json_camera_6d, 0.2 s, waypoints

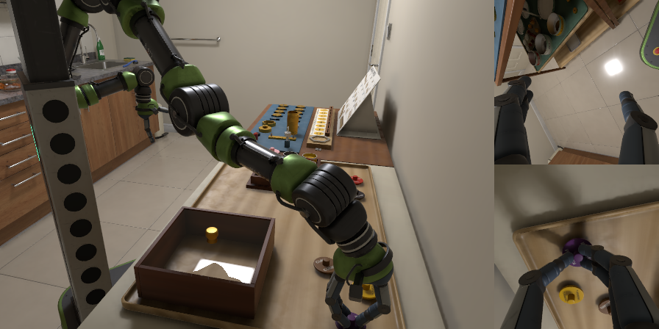R 183 261 600, -1 92 39, -95 -13 29, 7, tips 0 -13 146, 12 11 147, -12 12 147. L -354 -158 1497, 46 63 62, -69 70 -20, 126, tips 0 75 145, 12 -74 147, -12 -74 147. Base. Camera 510, 1 -92 -40
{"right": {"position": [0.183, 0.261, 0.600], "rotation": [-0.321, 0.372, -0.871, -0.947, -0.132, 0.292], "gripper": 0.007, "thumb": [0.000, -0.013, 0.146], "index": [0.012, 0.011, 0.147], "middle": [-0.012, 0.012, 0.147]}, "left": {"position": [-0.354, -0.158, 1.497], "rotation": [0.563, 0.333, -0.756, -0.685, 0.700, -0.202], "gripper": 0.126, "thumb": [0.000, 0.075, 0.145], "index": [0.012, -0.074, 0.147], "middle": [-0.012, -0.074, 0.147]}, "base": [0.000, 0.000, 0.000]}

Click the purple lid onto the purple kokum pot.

{"right": {"position": [0.183, 0.260, 0.600], "rotation": [-0.321, 0.373, -0.871, -0.947, -0.133, 0.292], "gripper": 0.000, "thumb": [0.000, -0.011, 0.146], "index": [0.012, 0.011, 0.147], "middle": [-0.012, 0.007, 0.147]}, "left": {"position": [-0.354, -0.158, 1.497], "rotation": [0.563, 0.334, -0.756, -0.685, 0.700, -0.202], "gripper": 0.126, "thumb": [0.000, 0.075, 0.145], "index": [0.012, -0.074, 0.147], "middle": [-0.012, -0.074, 0.147]}, "base": [0.000, 0.000, 0.000]}
